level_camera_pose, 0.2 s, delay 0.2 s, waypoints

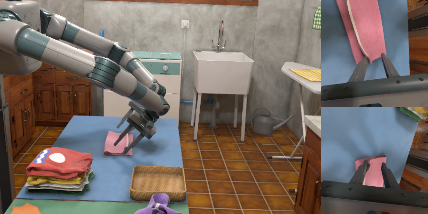R -151 660 1511, -63 78 5, -78 -63 4, 46. L -163 660 1729, -63 78 -5, -78 -63 3, 46. Base. Camera 1476, 1 30 95, 100 -3 0
R462665628437578505422437504046 L459665682437578495422437503046 B500500500

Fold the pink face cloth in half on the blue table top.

hold
